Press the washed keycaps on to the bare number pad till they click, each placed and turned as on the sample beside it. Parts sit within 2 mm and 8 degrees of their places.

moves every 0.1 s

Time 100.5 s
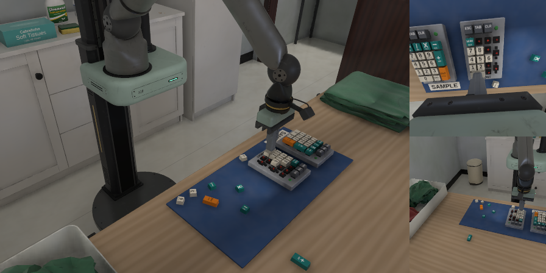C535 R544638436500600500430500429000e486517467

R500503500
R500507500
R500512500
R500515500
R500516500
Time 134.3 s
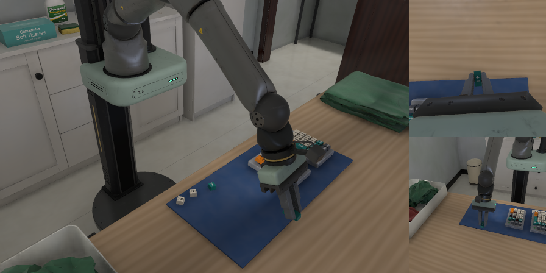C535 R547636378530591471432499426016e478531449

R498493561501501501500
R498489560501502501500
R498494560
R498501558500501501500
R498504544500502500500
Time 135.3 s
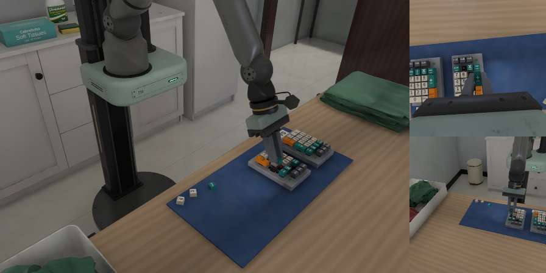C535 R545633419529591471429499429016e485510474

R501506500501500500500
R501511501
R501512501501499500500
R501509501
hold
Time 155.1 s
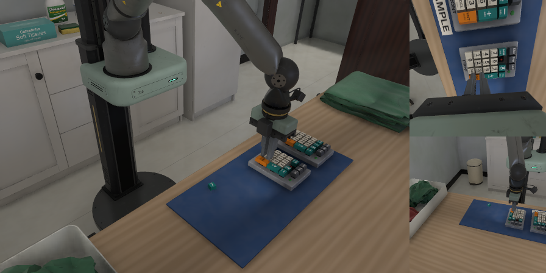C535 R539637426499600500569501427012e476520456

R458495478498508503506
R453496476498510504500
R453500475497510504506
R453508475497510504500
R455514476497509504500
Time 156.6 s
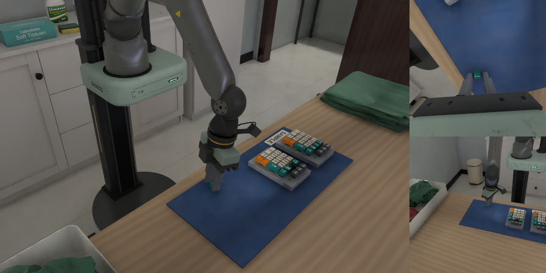C535 R503646406488599494547500412024e467519451

R499506500
R500502500500500500483
hold
hold
hold
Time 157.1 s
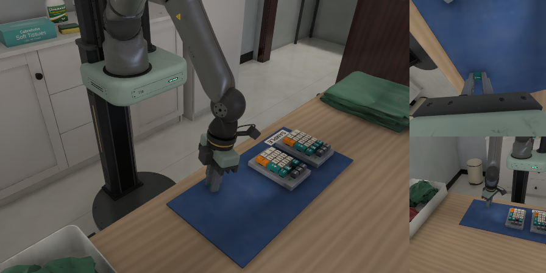C535 R503647406488599494547500412016e467520450

R500498500
R501490500
R504481502
R512480504500498500500
R522483506500496501500
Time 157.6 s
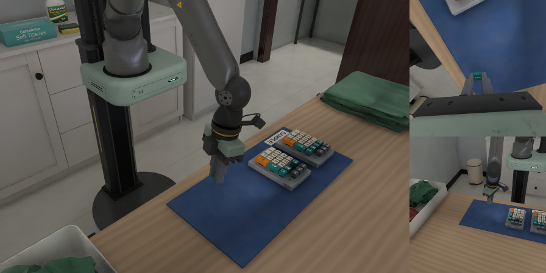C535 R507640407488599493549500413016e466517453

R540483510500494501500
R556482515500491500500
R562488517500490500500
R562494517500490500500
R561495516500489499500
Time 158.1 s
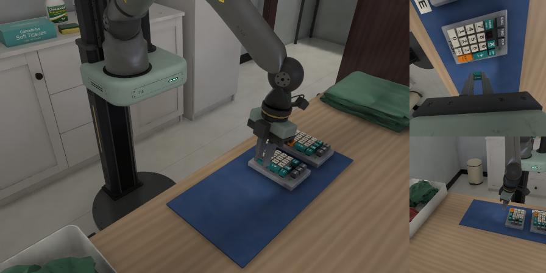C535 R538633416489599492563501423016e479521457

R559494515500490499500
R545497512500493500500
R529501508499495500500
R514501504
hold
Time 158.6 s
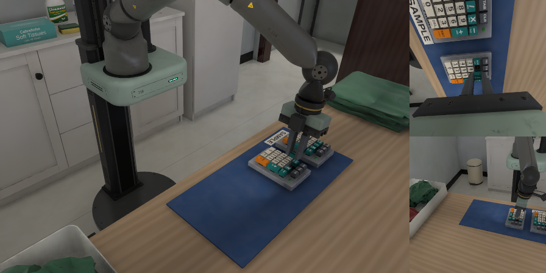C535 R555632421490599490571500430016e490529460

hold
hold
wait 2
R500506500501499500500
R500512500
R500514500
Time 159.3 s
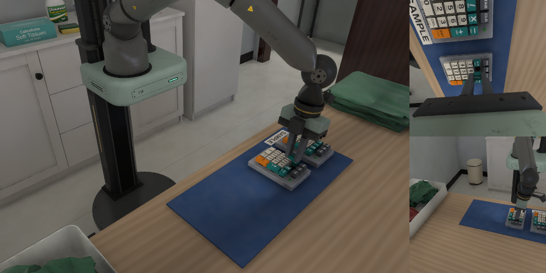C535 R555635421490599491572501430016e491531459

R500511501
R500509500
R500507500
hold
R500501500500500500510
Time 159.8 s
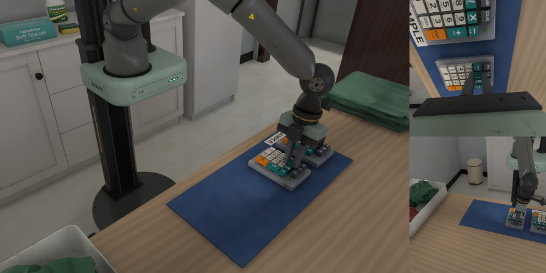C535 R555639421490599491571500430016e492533459

R500500499500500500504
R500500499
hold
R500500500501500499500
R501499501505500494500
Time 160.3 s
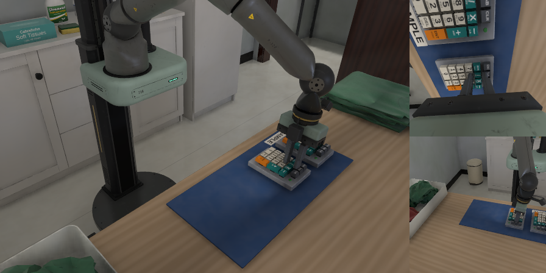C535 R556639421491599491572500430020e492533459

R501497502509500491500
R501497500507500493500
R501499500503500497500
hold
hold
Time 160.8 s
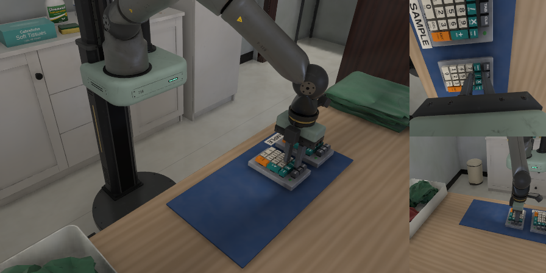C535 R556638421500600500572500430020e486532454

hold
R500500500500500500480
hold
hold
hold
R500502500
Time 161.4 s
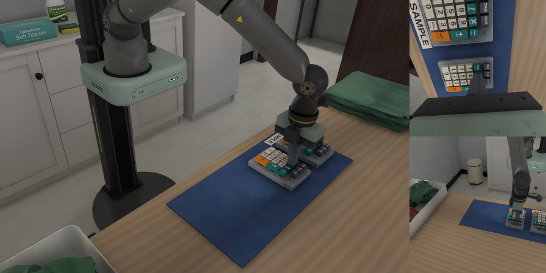C535 R556638421500600500572500430000e486532454

R500505500
R500508500
R500513500e501508495
R500517500
R500517500
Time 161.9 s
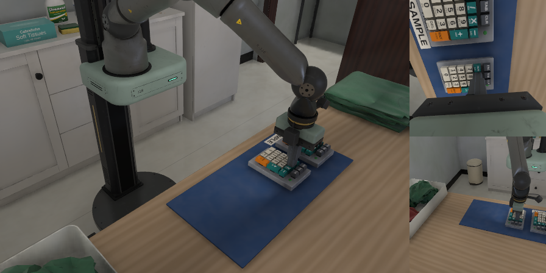C535 R556639421501600500572500430000e486533453

hold
hold
R500503500
R500490500500500500510
R499481501500500500500
R497476503500500500535
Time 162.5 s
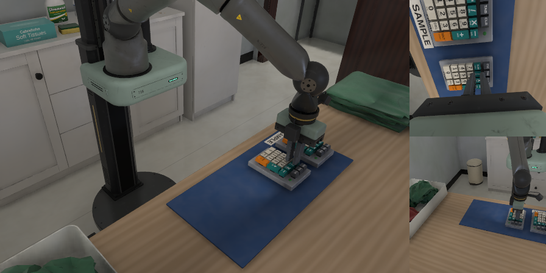C535 R556635422500600500572500430010e485531454

R494469505
R491458506500500500525
R490454507
R491457507500500500509
R493466506
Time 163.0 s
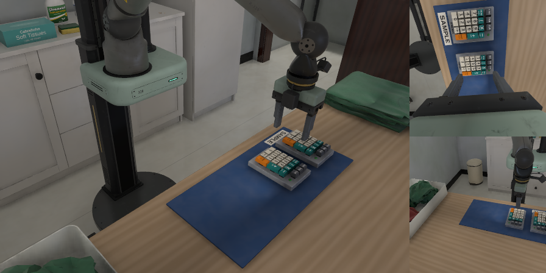C535 R551614425500600500572500430070e477516460

R496478504
R498491502
hold
R500500500
hold
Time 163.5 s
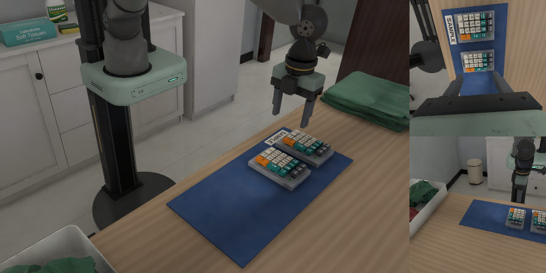C535 R550608426500600500572500430070e475513462

hold
hold
hold
hold
hold
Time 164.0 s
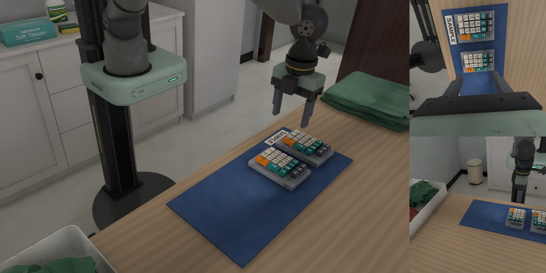C535 R550608426500600500572500430070e475513462

done
